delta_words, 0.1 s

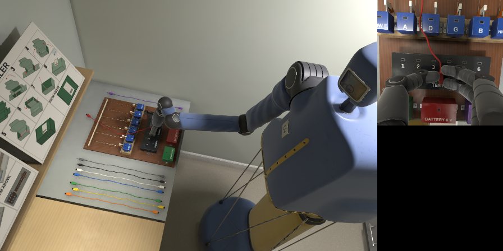R -27 1492 942, -21 98 3, 18 1 98, 4, tips 0 -12 158, 15 11 160, -15 17 159. Base. Camera 1557, 10 83 55, 99 -12 0

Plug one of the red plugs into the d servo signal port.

R left 6 down 10 tipright 1 close 3t500502499i500497498m500499499 B500500500
